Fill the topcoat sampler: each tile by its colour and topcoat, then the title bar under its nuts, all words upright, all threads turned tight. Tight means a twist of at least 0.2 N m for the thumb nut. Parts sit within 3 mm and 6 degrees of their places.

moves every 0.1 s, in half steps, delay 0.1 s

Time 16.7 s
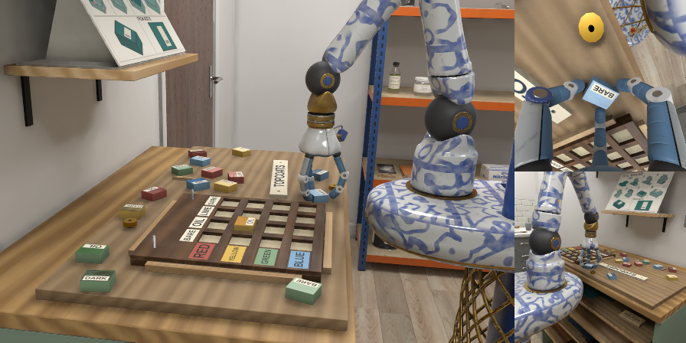C517 R533594535500600500534500406050t500467646i529517646m471517647e587471545

Rt500504500i496498500m504497500
Rt500504500i496498500m504497500
Rt500504500i496498500m505498500
Rt500499500i499500499m501500499
Rt500501499i496498498m504498498
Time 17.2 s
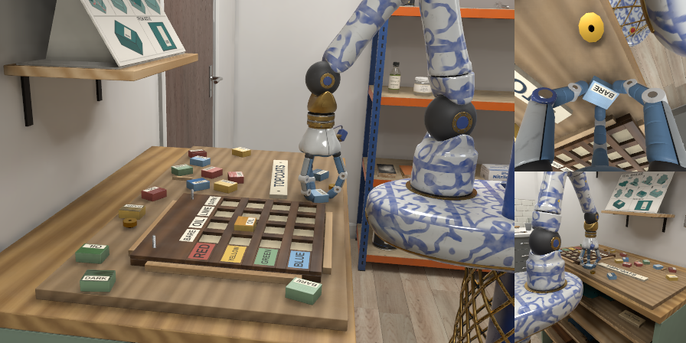C517 R533594535500600500534500406041t500472646i525514647m476514647e587471545

hold
Ri497498499
Rt500502500
hold
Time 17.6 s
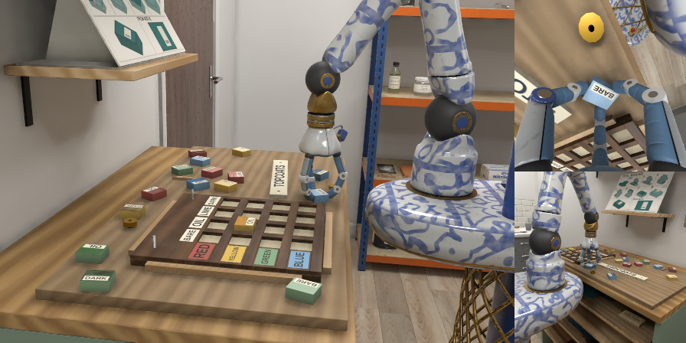C517 R533594535500600500534500406040t500472646i525514646m476513646e587471545

hold
R500490500i496499499
R500478500500502500500
R498460494
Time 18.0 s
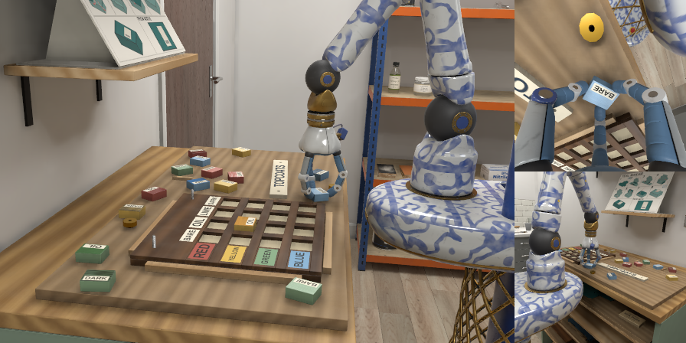C517 R533593535500600500534500406040t500472646i525514646m476513646e587471545

R496448483500504500500
R492458455499508503500
R486476425498514504500i497499499
R479490396498518504500
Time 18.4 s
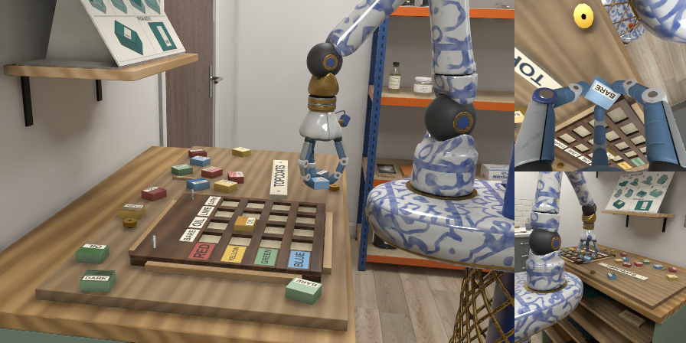C517 R532584528499600500530500404039t500473646i525514646m476513646e593470545

R478498380498522504500
R477500374495524503500
R477500374493524504500e462518451
R477502371494524506500
